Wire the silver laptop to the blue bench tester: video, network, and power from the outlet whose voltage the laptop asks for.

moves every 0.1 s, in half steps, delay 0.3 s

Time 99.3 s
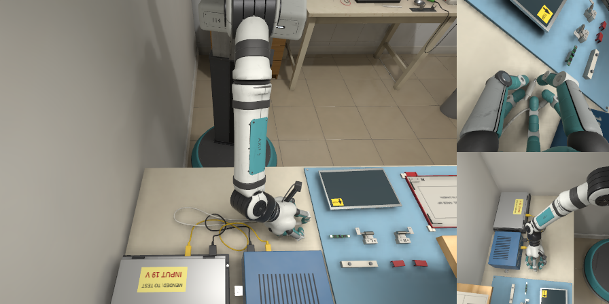C556 R553677301564577503481520404032t500475647i524492647m515520646r490519645l480491645e511552366

Rt500509499i492503500m495494500r500494501l503504502
Rt500511500i490503500m494492500r501492501l506505502
Rt500505500i490503500m494491500r499495501l502503501
Rt500505500i494502500m497496500r500495501l498502501
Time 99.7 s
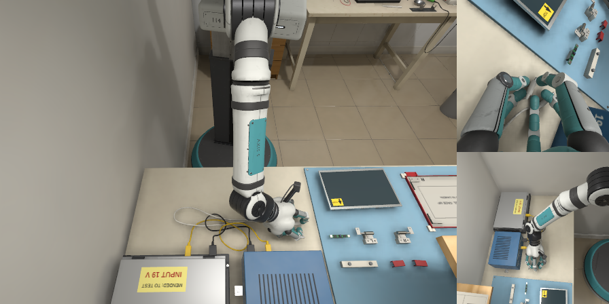C556 R552678301564577503481520404026t500478647i521493647m513518647r492517646l483492645e510552366

Ri497501499m498497499r498498499l500502499
Rt500505498i495502497m497496497r502494497l506504498
R499500504t500506496i492503495m495493495r504491495l509506496
Rt500506497m495494496
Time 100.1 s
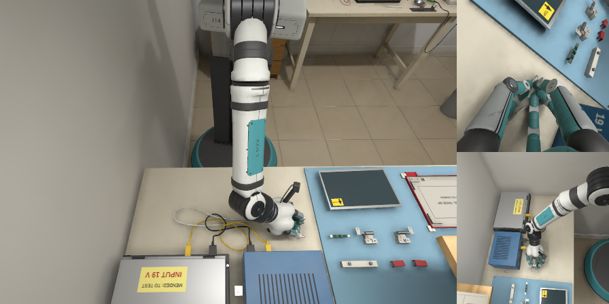C556 R552678301564577503481520404011t500486647i512496647m508511647r494512647l487493646e510552366

hold
hold
hold
hold
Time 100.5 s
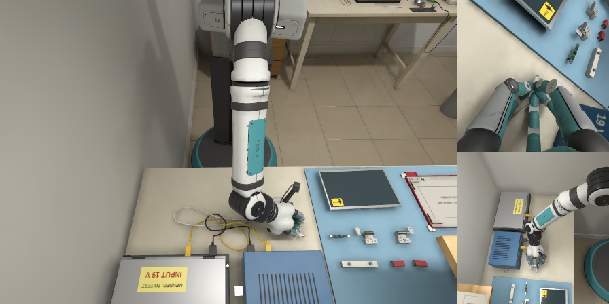C556 R552678301564577503481520404007t500489646i510497646m507509646r495511646l489494646e510553366

hold
hold
R499502503
R499504503
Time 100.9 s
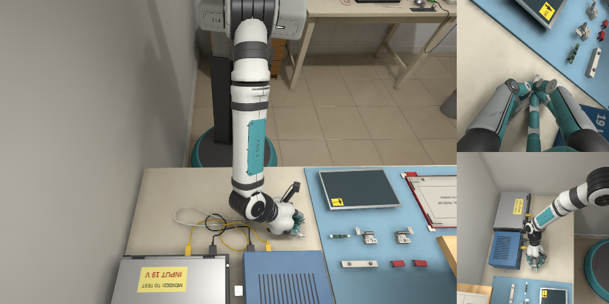C556 R552678301564577503481520404007t500489646i510497646m507509646r495511646l489494646e510553366

Rl507505496
R501500502
R501494502
R501488502
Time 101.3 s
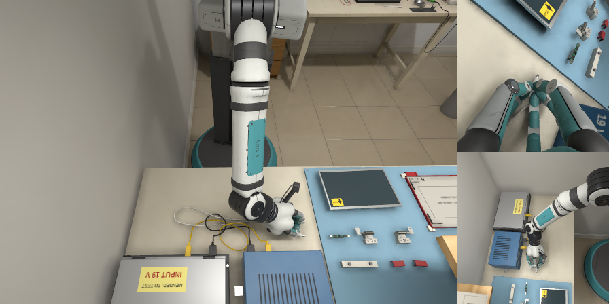C556 R552678301564577503481520404007t500489646i510497646m507509646r496511646l489494646e510553366

R499480503
R499470503
R497464503
R499460503
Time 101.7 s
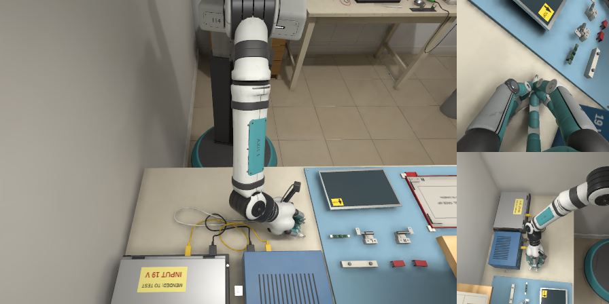C556 R552677301564577503481520404007t500489646i510497646m507509646r495511646l489494647e510552366

R499462503
R499464503
R499476503
hold
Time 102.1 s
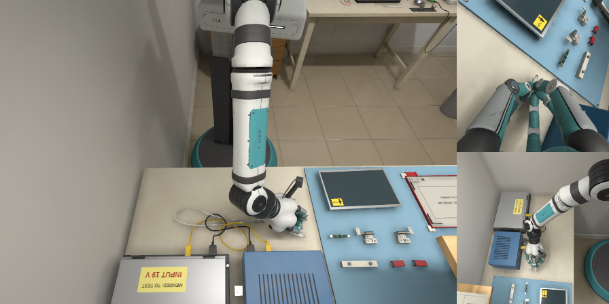C556 R552670301564577503481520404007t500489646i510497646m507509646r495511646l489494647e510545366

hold
hold
R470486500502514499500
R440474498504528499500
R412462498503542497500
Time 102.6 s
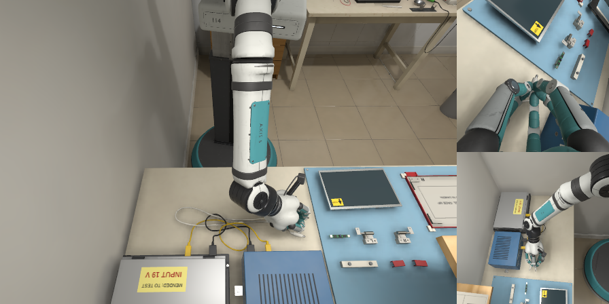C556 R552666302564577503481520404007t500489646i510497646m507509646r495511646l489494647e510541367

R399460498506554498500
R389464498506562498500
R386472496506564498500
R383482495507566495500
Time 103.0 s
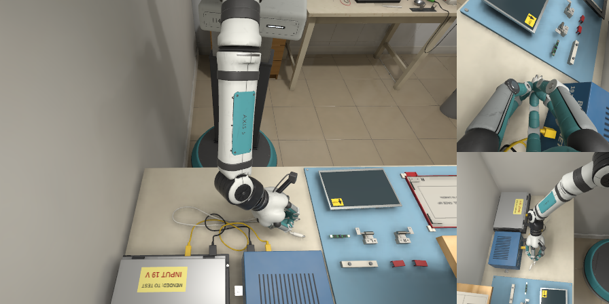C556 R541662300565576493464522409007t500489646i510497646m507509646r495511646l489494647e504534368

R382490496508568493500
R382496496507568491500
R382498496505566490500
R383500495504562488500
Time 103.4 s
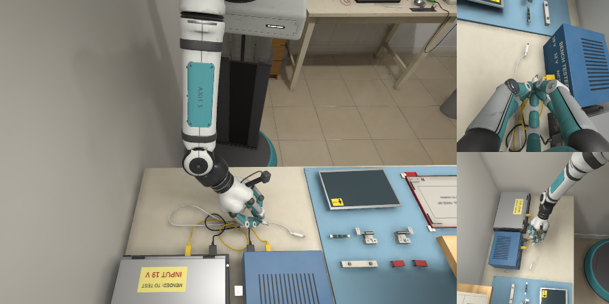C556 R517656298557575467427527437007t500489646i510497646m507509646r495511646l489494647e492522373

R383504495502560487500
R385514494499558485500
R388524496497554486500
R392534494498548488500
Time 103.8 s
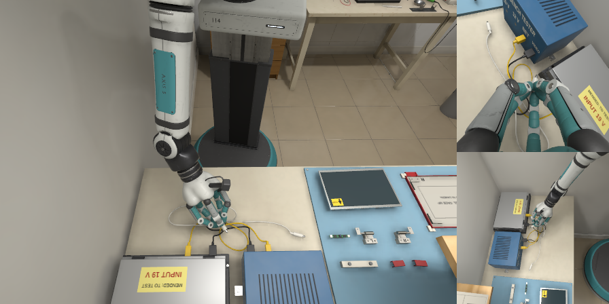C556 R491656296541573446409536480007t500489646i510497646m507509646r495511646l489494647e481520376

R399538490497542491500
R426536482496530495500
R455528476495516498500
R482514481
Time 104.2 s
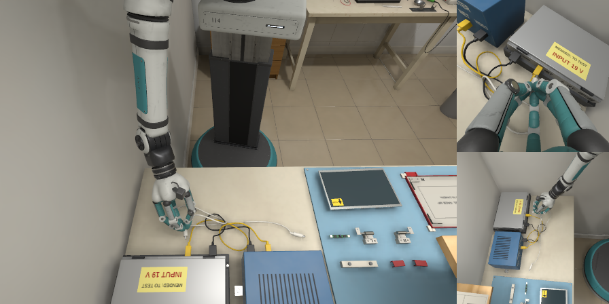C556 R466661294524570432413546516007t500489646i510497646m507509646r495511646l489494647e471526378

hold
R501498502
hold
hold
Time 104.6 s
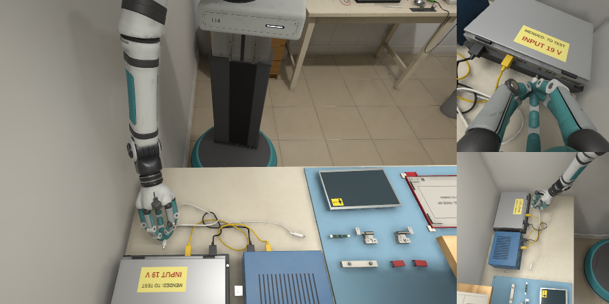C556 R454667290516567428418550528007t500489646i510497646m507509646r495511646l489494647e467535378

hold
R501498496503502503500
R502498489505502507500
R503498486505500509500
R502500489505500509500
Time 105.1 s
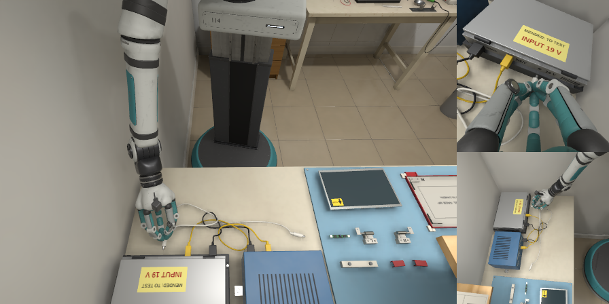C556 R454667290516567428418549528007t500489646i510497646m507509646r495511646l489494647e467535378

R499500492502500506500
R500498494
R500498494
R501498491
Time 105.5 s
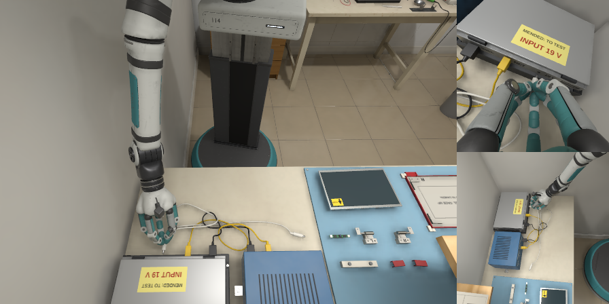C556 R454668287512571430415544530007t500489646i510497646m507509646r495511646l489494647e470535377

R502498493
R500496494
hold
R499496496
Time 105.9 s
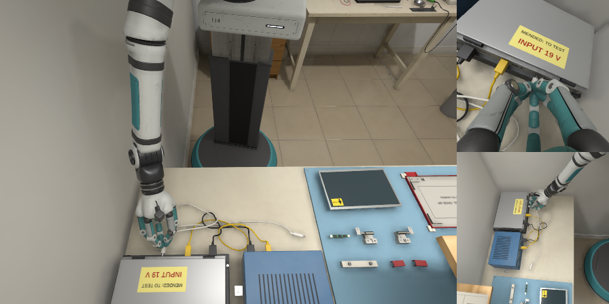C556 R454668285511571430415543530007t500489646i510497646m507509646r495511646l489494647e470536376

hold
hold
R501496496
hold
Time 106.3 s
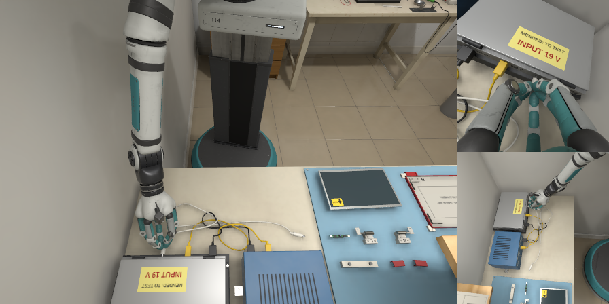C556 R454668284511571430415543530007t500490646i510497646m507509646r495511646l488495647e470536376

R500494494
R499494492
R500494494
hold
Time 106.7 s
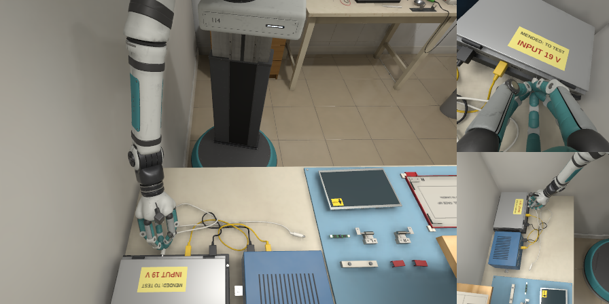C556 R454668284511571431415543530007t500490646i510497646m507509646r495512646l488495647e470536376

hold
R499494498494504496500
R500494500489510493500t500499499i499500498m499499498r500495497l503502497
R497494499483516489500t500491500i507497500m504506500r495503499l495500499
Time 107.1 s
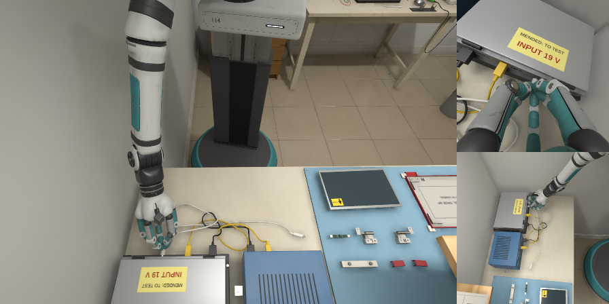C556 R454667284511571431415543530007t500490646i510497646m507509646r494512647l488495647e471536376

R496494499479520484500t500486501i513496501m508510501r492507500l489498500
R493496505478522480500m507510501r492508500l489498500
R495498508478522480500i508497501m505507501r493507500l491497500
R498502511479522482500r497503501l496499501
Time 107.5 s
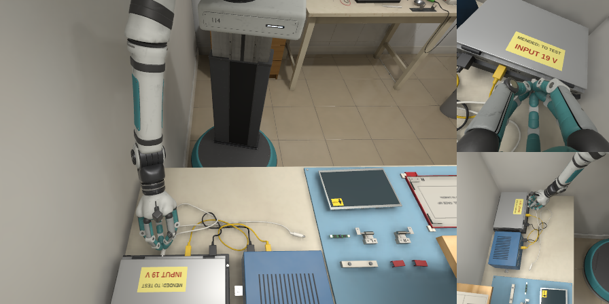C556 R454667284510566426419549533011t500487646i511496645m507510645r493513646l486494646e470537376

R500508511479522482500l499500501
R504514511482518485500l501500500
R508516510488512490500r501499500
R510516509494506496500
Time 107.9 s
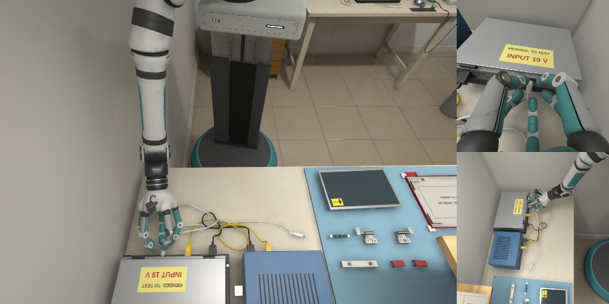C556 R453666284505553415433565536034t500475647i523492646m514520646r485521646l475492646e469541376

R508514504497502499500t500502499i499501500m499499500r502498499l502501500
Rt500506500i496502500m497496500r504496500l505502500
R502500499t500509500i493503500m495493500r505493500l508503500
R500498500t500511500i490503500m494491500r506491500l510503500
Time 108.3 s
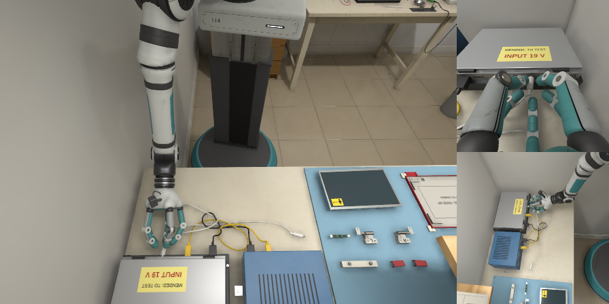C556 R454670286501544410442573536034t500475647i523492646m515520646r485520647l476492646e470547375

Rt500505500i495501500m497496500r503495500l505502500
Rt500505500i495501500m497495500r504495500l505502500
Rt500506500i495502500m497496500r504495500l505502500
Rt500502500i495502500m497495500l506502500
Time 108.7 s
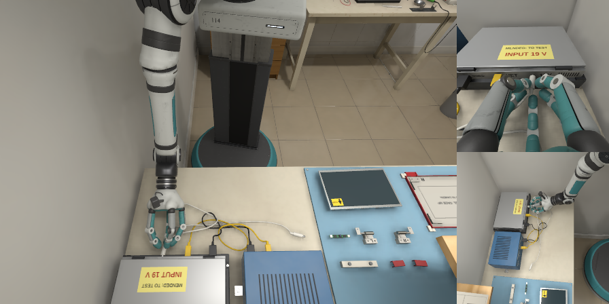C556 R455671286501544410442573535018t500484647i517495647m511515647r490514647l483494647e470548375

Rt500500499i494502499m496495499r501498498l506502499
Rm496495500l508502501
R500498500t500503498i497501498m498498498r503495497
Rt500509496i490504494m494491493r509488493l511504492
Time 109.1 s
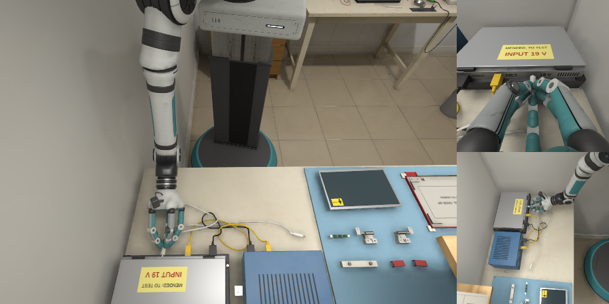C556 R455671286501544410442573535009t500488648i512496647m508510647r492511649l488496648e470548375

Rt500515493i482506488m489485487r513481488l519506484
Rt500516490i478507484m486482484r515478483l523507480
hold
Rt500515491l521507484
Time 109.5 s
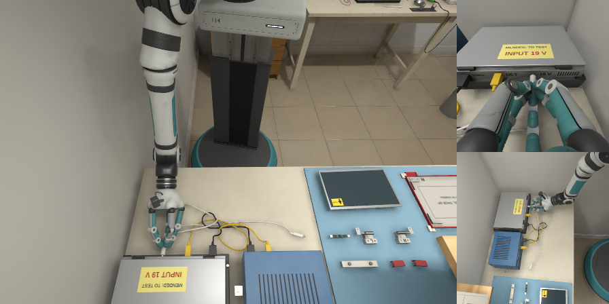C556 R455671286501544410442573535007t500489647i511497647m507508648r493511648l490497650e470548375

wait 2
R500498500t500521485i471509476m481476476r520472473l530509474
R500496500t500525481i466511470m478472469r523468467l535511468
R498494501t500526481i465511469m478471469r523467466l535511467
hold
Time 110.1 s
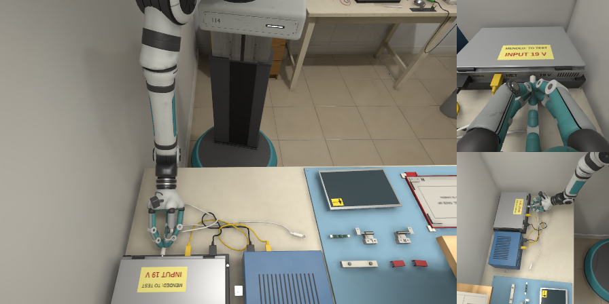C556 R455671286501544410442573535004t500490646i510497646m506507646r494510648l491497647e470548375

R499496498
R500496494
R498496490
R500496487
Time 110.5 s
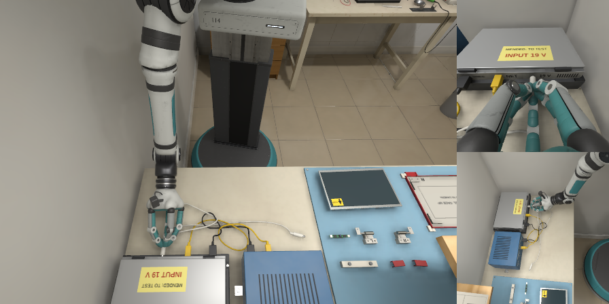C556 R455670286501544410442573535003t500492645i509497646m506507646r494509647l491498647e470547375

R499496485
R498494484
R498494484
R500494483
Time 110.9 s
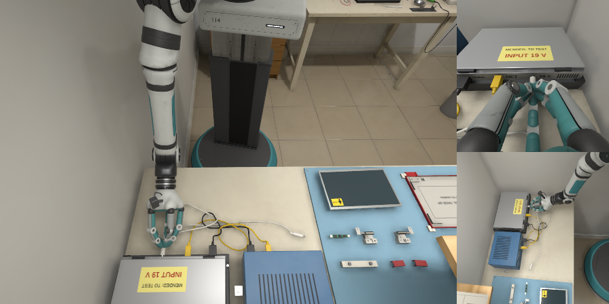C556 R455670285501544410442573536003t500491645i509497646m505508646r494509647l491498647e470547375

R499494479
R498494477
hold
hold
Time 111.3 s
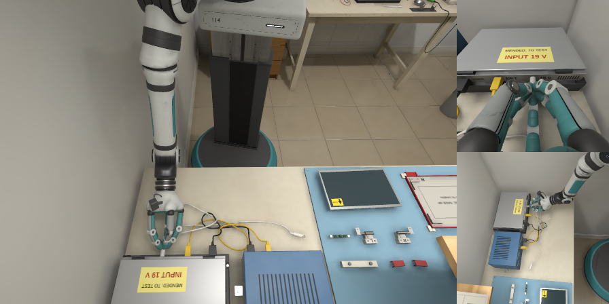C556 R455670284501545410442573536003t500492645i509498646m505508646r494510647l491498647e471548375

R498494490
R499494503
R499496504
R499496504t500524482i466510470m479471469r522468466l535510468
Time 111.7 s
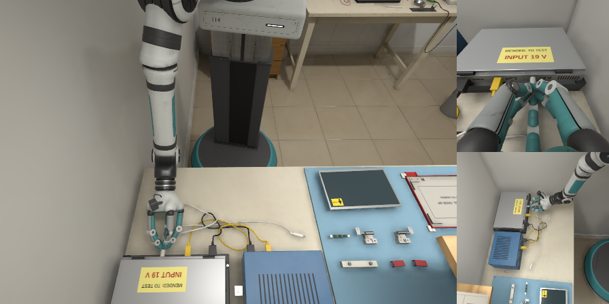C556 R455670284501545411442573536003t500492645i509498646m505508646r494510648l491499647e471548375

Rt500515488i476507480m485479479r516476477l525507478
R501496502t500498497i497501494m498497494r503495492l504500493
Rt500485501i513496500m508511500r493509499l487495499
R499496504t500484502i516495501m510513501r491512500l485495500
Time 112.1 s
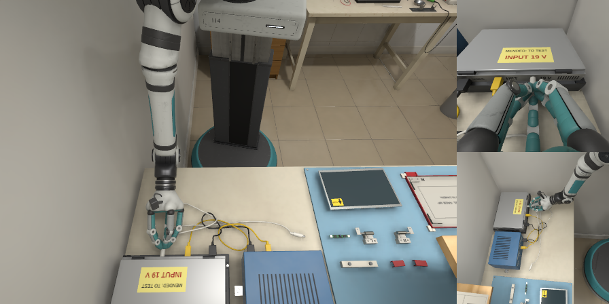C556 R455670284501544410442573535003t500492645i509498646m505508646r494510648l491498647e470547375

R501494508i516495503m511515503r491512501l484495502
R500494506t500495501i507497502m505507502r495506501l492497502
R498496507i502499501m501502501r499501501l498499501
R499494509i499500500m499499500
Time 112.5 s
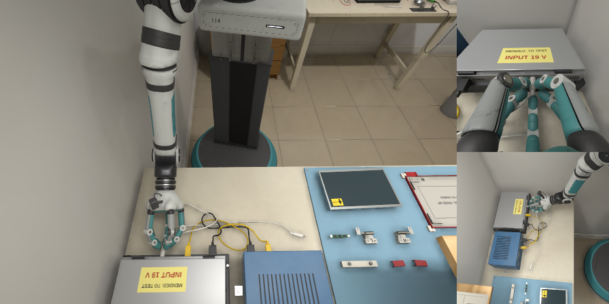C556 R455669285501544410442573535027t500477646i520494645m512517645r488517646l480494645e470547375

R498490511
R497488516t500501500
R497484522
R498476529
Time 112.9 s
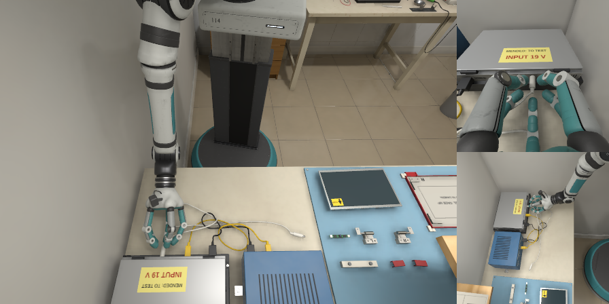C556 R455668286501544410442573535035t500474647i524492647m515521647r485520647l475492647e470546375

R495470538l501501500
R497464544t500501500i499501500m499499500r501499500l502501500
R510450539503494501500
R530436532506488504500
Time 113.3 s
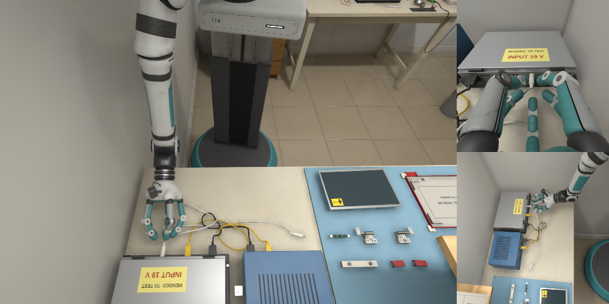C556 R454664291501544410442573535034t500475647i524492646m515521647r485520647l476492647e469541376

R562440518512474509500
R592454507515460512500
R606470500517452517500
R610482499516448522500
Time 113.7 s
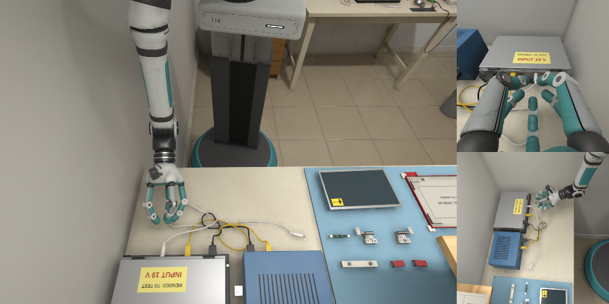C556 R458654299505547412438571534032t500476647i523493646m514520647r486519647l477493647e468529379

R612494498513442525500
R612502498509438526500
R613508500505436526500
R612510498502436525500
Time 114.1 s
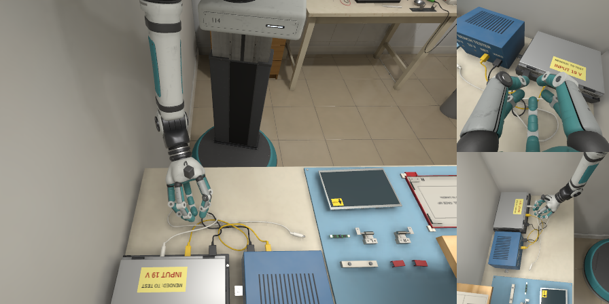C556 R482648299527559424420557516032t500476647i523493646m514520647r486519647l477493647e476516380

R610514499498436524500
R610518499495436521500
R608526499493436517500
R604536499493438515500
